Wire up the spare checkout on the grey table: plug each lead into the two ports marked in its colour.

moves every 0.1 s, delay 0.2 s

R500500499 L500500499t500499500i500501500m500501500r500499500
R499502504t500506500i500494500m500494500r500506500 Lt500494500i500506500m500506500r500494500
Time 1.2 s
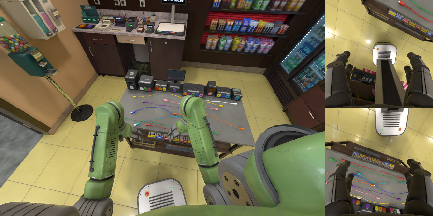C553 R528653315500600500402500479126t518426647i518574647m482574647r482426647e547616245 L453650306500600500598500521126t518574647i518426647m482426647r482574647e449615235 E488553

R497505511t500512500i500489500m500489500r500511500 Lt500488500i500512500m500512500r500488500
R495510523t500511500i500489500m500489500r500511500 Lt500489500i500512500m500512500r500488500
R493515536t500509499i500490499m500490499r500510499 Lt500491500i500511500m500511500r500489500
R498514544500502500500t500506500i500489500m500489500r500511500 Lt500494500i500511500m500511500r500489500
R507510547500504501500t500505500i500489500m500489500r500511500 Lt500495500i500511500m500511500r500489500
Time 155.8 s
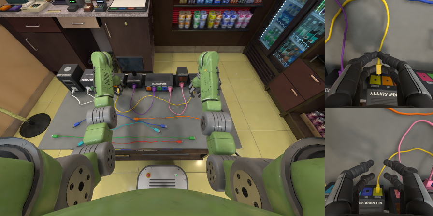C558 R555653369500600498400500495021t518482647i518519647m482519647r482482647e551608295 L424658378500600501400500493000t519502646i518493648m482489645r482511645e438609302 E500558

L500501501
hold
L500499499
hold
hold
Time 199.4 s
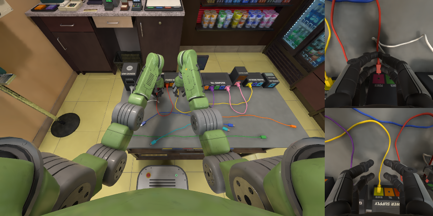C558 R529652370500600499400500491021t519481647i518519647m482519647r482481647e540603295 L490658374500600501400500500000t518503647i518493647m482489646r482511645e467600299 E500558

L500499499
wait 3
L499500502498502500500
L499500506496504500500
L499498508
L499498507498502500500
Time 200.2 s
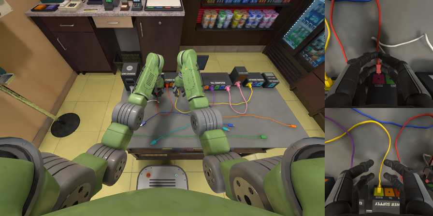C558 R529652370500600498400500491021t519481647i518519647m482519647r482481647e540603295 L490659375500600500400500501000t518503647i518493647m482489646r482511645e468600300 E500558

L499499505
Re500499502 L500499504e501501508
L500499503
L500499503
L500498504
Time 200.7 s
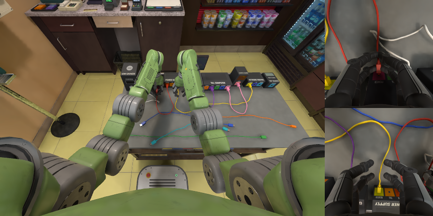C558 R529652370500600498400500491021t519481647i518519647m482519647r482481647e540602295 L490658378500600496400500504000t518503647i518493647m482489646r482511645e468596306 E500558

L499498505
L499498506
L499497506
L499497507
L500497507
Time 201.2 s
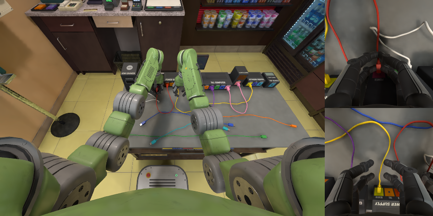C558 R529651370500600498400500491021t519481647i518519647m482519647r482481647e540602296 L490658381500600496400500504000t518503647i518493647m482489646r482511645e469594309 E500558

L500497507
L500496508
L499496509
hold
R500501501
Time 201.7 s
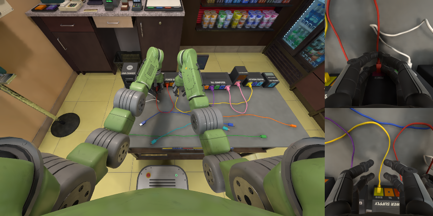C558 R529651370500600498400500491021t519481647i518519647m482519647r482481647e541602297 L490658383500600495400500504000t518503647i518493647m482489646r482511645e469593312 E500558

hold
L499497508
L499497505
L500498501
L500499498
L500499496
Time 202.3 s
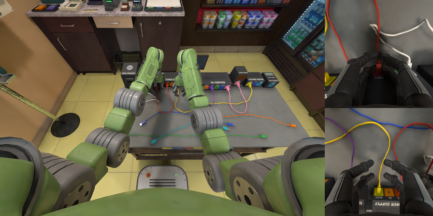C558 R529651371500600498400500491021t519481647i518519647m482519647r482481647e540602297 L490658383500600495400500504000t518503647i518493647m482489646r482511645e469593312 E500558

L500499496
hold
hold
R499498494500503500500 L500499499t500468477i500542468m500540472r500461473
R499498490500506500500 L500499501t500478485i500532479m500531481r500470482
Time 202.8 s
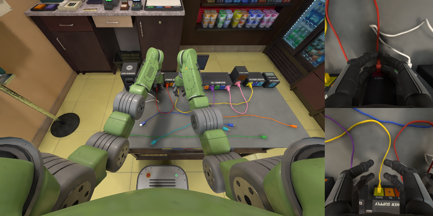C558 R529651370500600498400500491021t519481647i518519647m482519647r482481647e540602295 L490658380500600496400500504000t518503647i518493646m482489646r482511645e469595308 E500558

R498497483501511500500 Lt500499495i500509494m500511495r500490495
R498498479500515500500 L500498500t500514499i500491500m500494500r500506501
R498500476500517500500 L500497498t500515500i500487501m500492501r500508501
R498501477499516500500 L499496497t500515501i500485502m500491501r500508501
R498501481499513500500 L499495495t500506501i500492501m500495501r500505501
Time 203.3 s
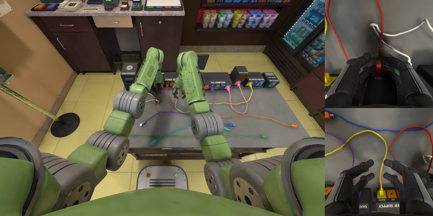C558 R528651364499600499400500505021t519481647i518519647m482519647r482481647e541604290 L490658381500600496400500504000t518507645i518493645m482488646r482513646e469594309 E500558

R498500488500509500500 L500492493t500501500i500498500m500499500r500501500
R499500493 L501487486500497500500
L501484478500494500500t500499500i500501500
L501487470500489500500r500499500
L502491464501485500500
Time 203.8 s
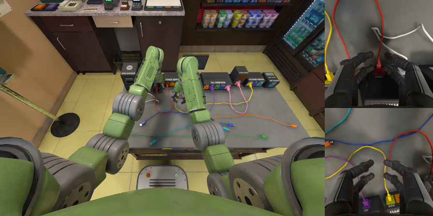C558 R527651356499600499403499525021t519481647i518519647m482519647r482481647e541608283 L490654378500600497400500503023t518519647i518481647m482481647r482519647e468595306 E500558

L502497461500483500500
L502501463500484500500
L502503471500487500500
L501503480499491501500
L500502489499495501500
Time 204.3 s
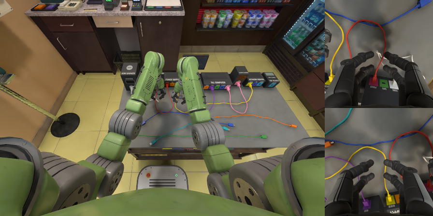C558 R527651356499600499403499525021t519481647i518519647m482519647r482481647e541608283 L491650361501600499402501478022t518519647i518481647m482481647r482519647e466602290 E500558

hold
R500500499500501500500 L500500499
Re500496501
R500499499
hold
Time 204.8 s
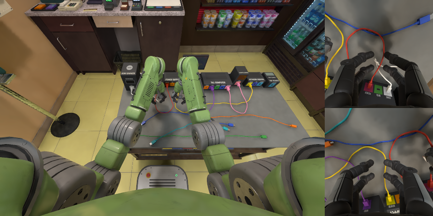C558 R527651356499600499403499525021t519481647i518519647m482519647r482481647e541608283 L491651356500600498405500470022t518519647i518481647m482481647r482519647e465604286 E500558

hold
hold
hold
L500499500
hold
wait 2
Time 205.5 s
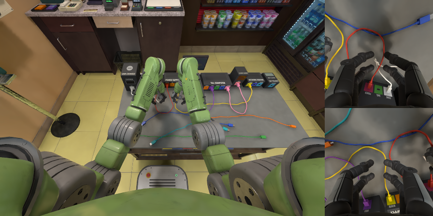C558 R527652356499600499403499526021t519481647i518519647m482519647r482481647e541608283 L491652356500600498405500470022t518519647i518481647m482481647r482519647e466605286 E500558

B500497500
B500490500
B500479500
B500467500
B500457500
B500449500
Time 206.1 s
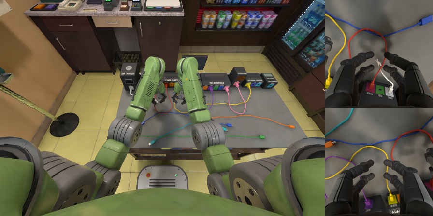C558 R528652356500600499403500526021t519481647i518519647m482519647r482481647e543608283 L492652356501600498405500470022t518519647i518481647m482481647r482519647e468605286 E500558

B500442499
B500438499
B500436500
B500437500
B500439500
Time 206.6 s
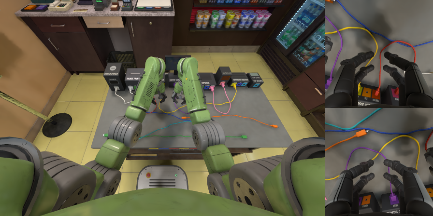C558 R528652356499600499403500526021t519481647i518519647m482519647r482481647e541608283 L491652356500600498405500470022t518519647i518481647m482481647r482519647e466605286 E500558

B500443499
B500450500
B500459500
B500469500
B499479499
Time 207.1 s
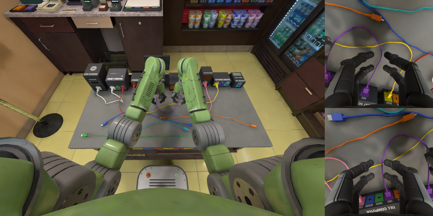C558 R527652356499600499403499526021t519481647i518519647m482519647r482481647e540608283 L491652356500600498405499470022t518519647i518481647m482481647r482518647e464605286 E500558

hold
hold
hold
L498499499
hold
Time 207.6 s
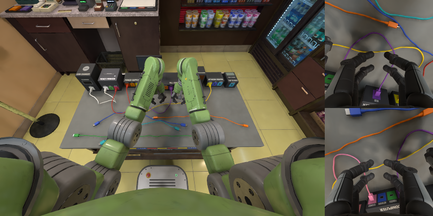C558 R526652356499600499403499526021t519481647i518519647m482519647r482481647e540608283 L490652357500600498405499470022t518519647i518481647m482481647r482518647e464605286 E500558

R502500499
hold
hold
hold
hold
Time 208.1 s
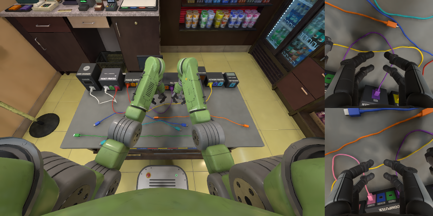C558 R527652356499600499403499526021t519481647i518519647m482519647r482481647e541608283 L491652356500600498405500470022t518519647i518481647m482481647r482518647e465605286 E500558

R506499496500503500500 L500499497500497500500
R514498493500507500500 L501499494500493500500
R524497489500512500500 L502499491500488500500
R531496486500515500500 L502499488500485500500
R536497484500518500500 L502499487500482500500
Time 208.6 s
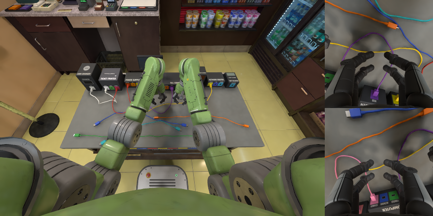C558 R530652355499600498405499530021t519481647i518519647m482519647r482481647e542608282 L491652355500600498406500466022t518519647i518481647m482481647r482518647e466605285 E500558

R537497483500519500500 L502499487500481500500
R537497483499519499500 L502499488500481500500
R537497484499518499500 L502500487500482500500
R537497485499518500500 L502500488500482500500
R538498484500519500500 L502500488500481499500
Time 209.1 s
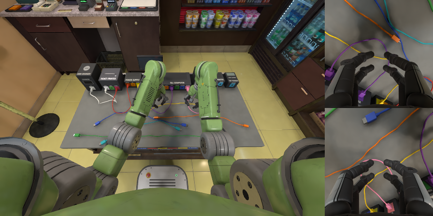C558 R548651348498600499418499558021t519481647i518519647m482519647r482481647e549610274 L492652350501600499421500438022t518519647i518481647m482481647r482518647e465609281 E500558

R538498484500519499500 L501500488499481499500
R538499484499519499500 L501501487499482500500e498503492
R538499485499519500500 L501501488500482500500e498501491
R538500485500518500500 L501502488500481500500e498503491
R538502485500518499500 L501503488500481500500e498504491
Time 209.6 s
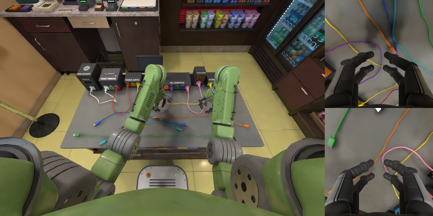C558 R567650340498600499442499582021t519481647i518519647m482519647r482481647e554611268 L494652344502600499446500416022t518519647i518481647m482481647r482518647e464612277 E500558

R538502485500519499500 L501503488500482500500e498503491
R538502485499519499500 L500503488500482500500e497502490
R538503485499519499500 L500503489500481499500
R539504485500518499500 L500503489500482499500
R539504485500518500500e512501499 L500504489500483500500
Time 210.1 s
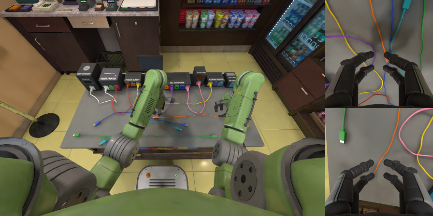C558 R588651332497600500473500596021t519481647i518519647m482519647r482481647e559612266 L494654338502600500476500403022t518519647i518481647m482481647r482518647e462613271 E500558

R539504485500519500500e513497499 L499503491500487500500
R539504485500519499500e514497500 L499501494500492500500
R539504485500518499500e514498501 L499501497499496500500
R536504486500517499500e515498502 L500500499500498500500
R527503489500513499500 L499499499500499500500
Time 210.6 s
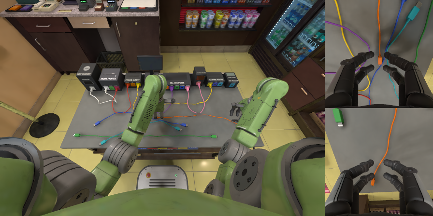C558 R608654325497600500506500600021t519481647i518519647m482519647r482481647e566613266 L494656334503600500502500400022t518519647i518481647m482481647r482518647e461617267 E500558

R517501493500508499500
R509499496500504499500
R503499498500502500500
R500500498500501500500
hold
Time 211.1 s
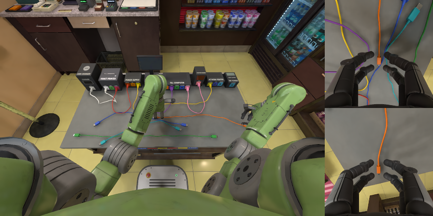C558 R621655321498600500526500597021t519481647i518519647m482519647r482481647e571612266 L494655334503600500505500400022t518519647i518481647m482481647r482518647e461617267 E500558

R500499499
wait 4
L499500499
R498499500
hold
hold
hold
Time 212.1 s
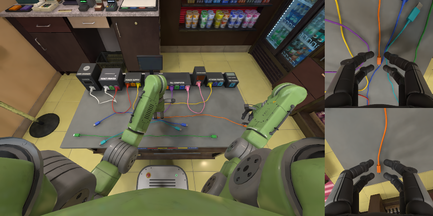C558 R622655321497600500527500596021t519481647i518519647m482519647r482481647e571612266 L494655334503600500504500400022t518519647i518481647m482481647r482518647e461617267 E500558

R498506498 L498503499497500497500t500498499i500503499m500503499r500497499
R498514498 L498506500494499495500t500491497i500514495m500513495r500487495
R498521499 L498509501491499493500t500498499i500504499m500503499r500497499
R499521500 L499511501490499492500t500491497i500513495m500512495r500488495
R499516499 L499514500492499493500t500503502i500494503m500495503r500505503
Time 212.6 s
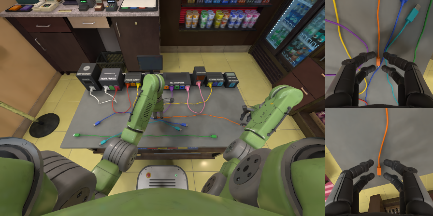C558 R621659320497600500527500596021t519481647i518519647m482519647r482481647e571614266 L494657334507600494505494400010t518514645i518488644m482488644r482512644e461617269 E500558

R499509499 L499514499496499495500t500498500i500504500m500503500r500497500
R499504498 L498511499t500505502i500492503m500493503r500508503
L498506499t500503501
L499503499500500500500m500494502
L500501499m500497501r500503501
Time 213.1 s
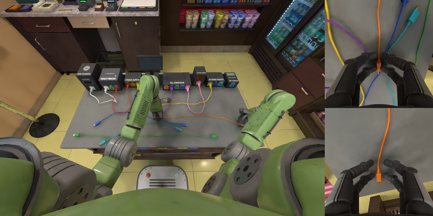C558 R621665320498600500527500596021t519481647i518519647m482519647r482481647e571619265 L494664334516598485505484401010t518514646i518488645m482488645r482512645e460620272 E500558

Lr500501501
hold
Rt500503500i500497500m500497500r500503500
R499500499500500498500t500505500i500495500m500495500r500505500 L499499502
R500499499499500497500t500505500i500495500 L499499504
R500499499499500497500t500505500i500495500m500495500r500505500 L499500505504500500500
Rt500505500i500495500m500495500r500505500 L499501504508500500500
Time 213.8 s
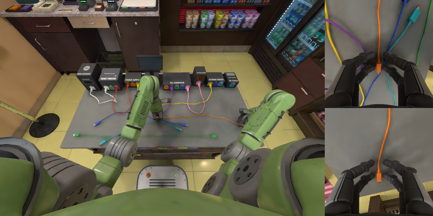C558 R621665320499600500527500596016t519484647i518517647m482517647r482483647e570619265 L494664334516598485505484401016t518516646i518484646m482484646r482517647e460620273 E500558

Rt500505500i500495500m500495500r500505500 L499503501511500501500
Rt500505500i500495500m500500499r500500499 L499503500512500501500
Rt500505500i500495500m500500499r500500499 L499502499508500500500
Rt500505500i500495500
Rt500506499i500494499 Lr500499500
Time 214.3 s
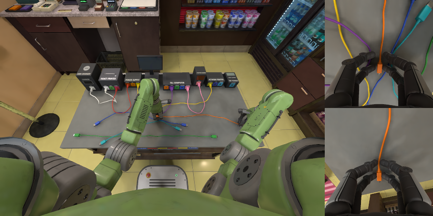C558 R621665320501600500527500596002t519492647i518510647m482513647r482487647e569619265 L494665337515599498505497400016t518516646i518484646m482485646r482517647e459625268 E500558

Rt500507499i500493499 L499502500
Rt500508496i500489495m500492497r500508497
Rt500520489i500472484m500474488r500525488
R499501500t500531479i500458469m500461475r500539475
Rt500533477i500456465m500458471r500541471
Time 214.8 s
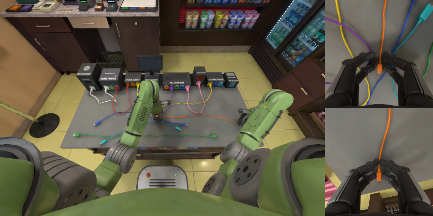C558 R622665321501600500527500596000t518494648i518509648m482513646r482487646e570619266 L494665337515599501505500400016t518516646i518484646m482484646r482517647e459626268 E500558

Lr500498500
Ri500458467
hold
L499502500500500501500t500498500i500502500m500502500r500497500
L500502500500500508500t500495500i500504500m500504500r500495500
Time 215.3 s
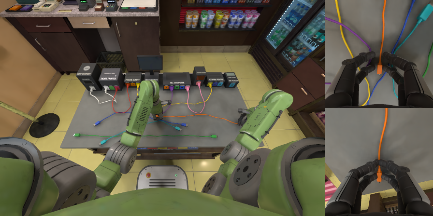C558 R621665321501600500527500596000t519496647i518505646m482511646r482490645e570619266 L494665337515599501505500400016t518516646i518484646m482484646r482517646e459626267 E500558

L501502500500500514500i500504500m500504500
L501502499499501512500t500495500i500504500m500504500r500495500
L500500499500501506500t500495500i500504500m500499500r500500501
L500500499500500502500t500495500i500504500m500499500r500501500
Lt500495500i500504500
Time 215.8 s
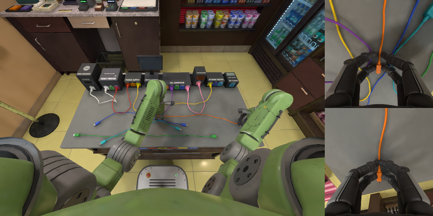C558 R621665320501600500527500596000t519495647i518505646m482511646r482490645e569619265 L494666337501600500505500400007t518511646i518488646m482487647r482513647e462623269 E500558

Lt500495500i500505500
Lt500495500i500505500
Lt500494500i500506500
Lt500496499i500507499
Lt500486493i500520490m500517493r500483493
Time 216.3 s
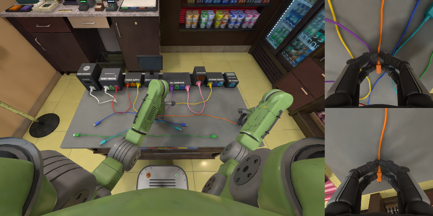C558 R621665320501600500527500596000t519496647i518505646m482511646r482490645e570619265 L494665337499600500505500400000t518506648i518491648m482486647r482514647e463622270 E500558

Lt500474484i500536477m500534482r500466482
Lt500466475i500546463m500543470r500457470
Lt500467476i500545465m500541471
Lt500469478i500542466
Lr500460471
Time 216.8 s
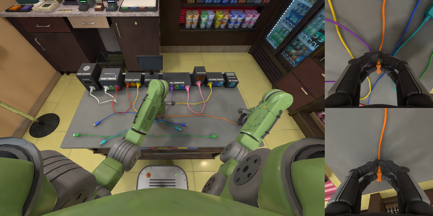C558 R621665320501600500527500596000t519495647i518505646m482511646r482490645e570619265 L494665337499600500505500400000t518503647i518495647m482489646r482511646e462622270 E500558

R499499499 L499500499
R499495499500499500500 L498496499
R497488500 L498491500500501500500
R492476502500497500500 L495481503500504500500
R485466505501494500500 L492472506500507500500
R475463509501490500500 L488468509500510500500
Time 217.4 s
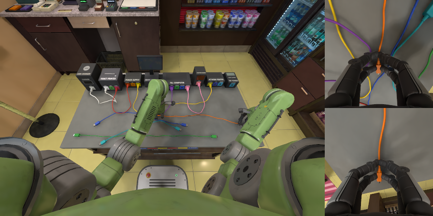C558 R621664320501600499526500596000t519495647i518505646m482511646r482490645e569618265 L494664337499600500505500400000t518503647i518494647m482489646r482510645e462622269 E500558

R466468513500487500500e495490501 L486470511500513500500e498474508
R459476516499484500500 L483475513500515500500
R455484518499482500500 L483480514500516500500
R453491518500481500500 L482486515500517500500
R453493518500481501500 L481489515501517500500
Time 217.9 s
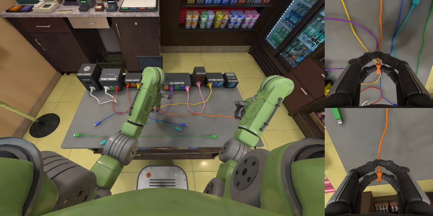C558 R608649326502600500508500600000t519495647i518505646m482511646r482490645e565613267 L488651342499600500485500401000t518503647i518494647m482489646r482510645e462611274 E500558

R454495518500481501500 L481493514501517500500
R454496518500481501500 L481495514500517500500
R454497518500481501500 L481496515500516500500
R455497519500481501500 L481497516501516500500
R455498519501481500500 L481499515501517500500
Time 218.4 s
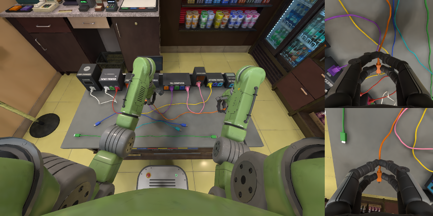C558 R584646336502600500473500596000t519495647i518505646m482511646r482490645e558610268 L479646350499600500456500410000t518503647i518494647m482489646r482510645e460605279 E500558

R455499518501481500500 L481499515500517500500
R455499518500481501500 L481499515500517500500
R455499518500481501500 L480499515500517500500
R456500519500481501500 L480500515501517501500
R456500519501481500500 L481500516501516500500
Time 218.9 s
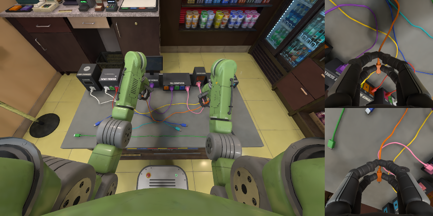C558 R561645346502600500442501582000t519495647i518505646m482511646r482490645e552609274 L469645358500600500431500428000t518503647i518494647m482489646r482510645e457602284 E500558

R456501519501481500500 L480502516501516500500
R456501519501481501500 L480502515500517500500
R456501519500481501500 L480504515500517500500
R457502519500481501500 L481506516501517500500
R457503519501481501500 L481510516501517500500e493494514
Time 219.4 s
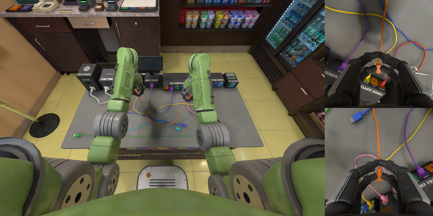C558 R538646356501600500418501557000t519495647i518505646m482511646r482490645e544608283 L459646367500600501413500451000t518503647i518494647m482489646r482510645e454599291 E500558

R457506519501481501500 L481514516501517501500
R460511519501482500500 L483517516501516501500
R463517519501482500500e482492519 L486519516501515500500e494509517
R472523519501482501500e487492515 L490517515501514500500
R482525517501484501500 L493514512501511500500
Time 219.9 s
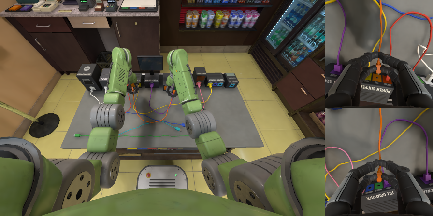C558 R515649367501600500404501526000t519495647i518505646m482511646r482490645e534606294 L450653376500600501402500480000t518503647i518494647m482489646r482510645e450597298 E500558

R493519512501488501500 L496508508501508500500
R499510508501492501500 L499504504500505500500
R502504504501496501500 L500502500
R502501501501498501500 L500500499
L500500499501500500500
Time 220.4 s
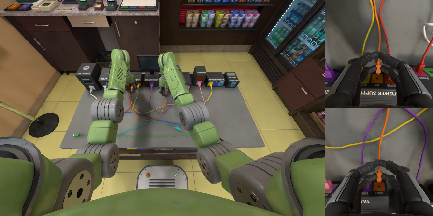C558 R506658374501600500400501502000t519495647i518505646m482511646r482490645e530602300 L446658382500600501400500498000t518503647i518494647m482489646r482510645e448598303 E500558

R501500499
hold
hold
R501499499 L501499499500501500500
hold
